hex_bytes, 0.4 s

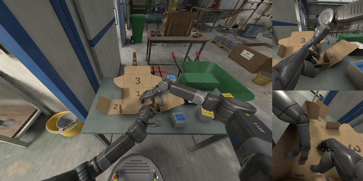R 87 580 407, 8 100 -2, -96 8 27, 61, tips 15 8 124, 21 84 126, 4 85 125, -12 86 121, -28 88 109. L 115 538 308, 59 73 34, 16 30 -94, 17, tips 13 -34 124, 20 -81 127, 4 -52 127, -12 -63 121, -27 -88 110. Base. Head 0 45. Camera 600, 0 73 68, 100 0 0

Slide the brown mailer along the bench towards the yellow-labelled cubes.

8057FB80080080080055F80080080080981880680080080080080080080080080080D8147F2800800800A628028968058017888057F978B7F88007758008017A87D8800800800800800
